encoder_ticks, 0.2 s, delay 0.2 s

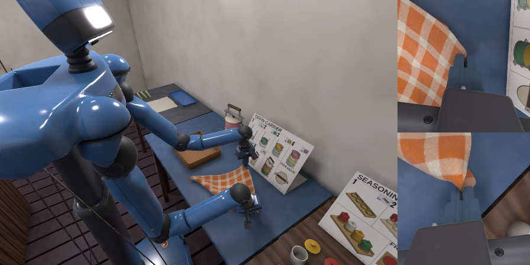R joints 4 3 110 12 -89 -77, 533 -198 938, 41 19 -89, 89 -28 35, 3. L joints -15 34 68 -3 -97 100, 635 76 938, 10 3 -99, 99 -9 9, 2. Torso joints 745. Base. Camera 197 -673 1749, 20 80 -57, 96 -28 -6
2091,2080,3299,2187,1038,1170,3,1875,2436,2824,2014,941,3184,2,745,0,0,2048

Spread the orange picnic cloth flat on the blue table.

2030,2175,3323,2155,980,1147,6,1904,2397,3028,1965,877,3190,0,745,0,0,2048
